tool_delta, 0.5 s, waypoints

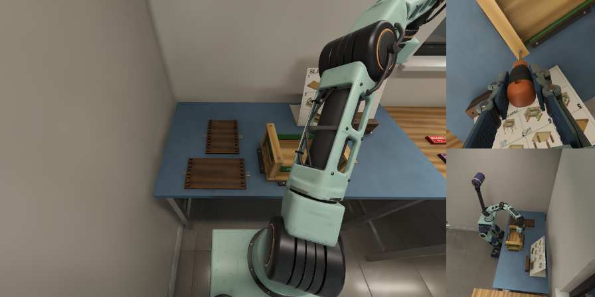R 496 369 545, 0 100 0, -95 0 32, 31. Base. Head 0 53. Camera 688, 0 79 61, 100 0 0

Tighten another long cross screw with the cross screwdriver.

R500500497500500386491 B500500500
